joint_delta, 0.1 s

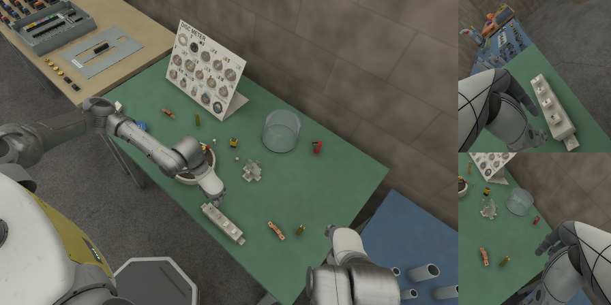R joints 33 106 -41 126 94 -37 7, 525 -439 312, 0 0 -100, 87 50 0, 54, tips 11 2 134, 16 99 135, 7 47 80, -11 43 71. L joints 49 33 -71 114 59 -55 -5, 484 -52 86, 1 0 -100, -1 100 0, 13, tips 15 -29 134, 17 -69 136, 6 -47 81, -11 -43 71. Torso joints 871. Base. Camera 229 -372 1044, 39 36 -84, 68 -73 1

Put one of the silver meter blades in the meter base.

R500500500500499500501501t500500500i500500500m500500500r500500499 L488484492496468500518497t500498500i500501500m500500499r500500500 B500500500
